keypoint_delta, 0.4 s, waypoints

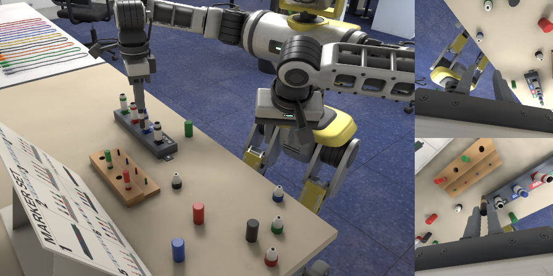R -164 410 744, -1 100 0, -31 0 95, 13. L 148 391 565, 4 92 38, -99 0 11, 35. Base. Camera 601, 0 57 82, 100 -1 0

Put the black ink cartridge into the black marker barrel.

R527499551501500505505500494 L500500501500500498500500498 B500500500
